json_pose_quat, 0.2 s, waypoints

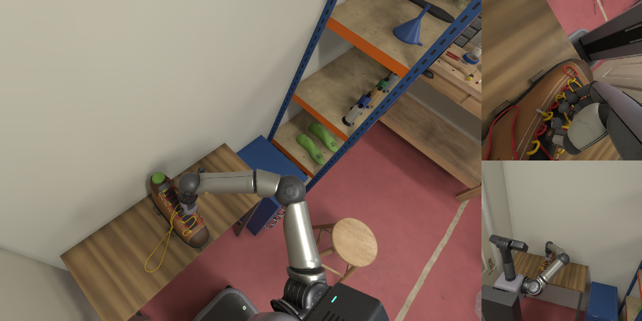R 550 -108 138, 62 11 -78, -78 3 -62, 5, tips 14 27 91, 15 52 92, 5 37 62, -8 34 55. Base. Camera 251 88 1043, 27 -46 -84, -68 -71 17
{"arm": {"position": [0.550, -0.108, 0.138], "rotation": [0.274, -0.670, 0.664, -0.190], "gripper": 0.005, "thumb": [0.014, 0.027, 0.091], "index": [0.015, 0.052, 0.092], "middle": [0.005, 0.037, 0.062], "ring": [-0.008, 0.034, 0.055]}, "base": [0.000, 0.000, 0.000]}

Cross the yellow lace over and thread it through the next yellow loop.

{"arm": {"position": [0.554, -0.123, 0.133], "rotation": [0.339, -0.706, 0.611, -0.115], "thumb": [0.015, 0.027, 0.091], "ring": [-0.008, 0.034, 0.056]}}
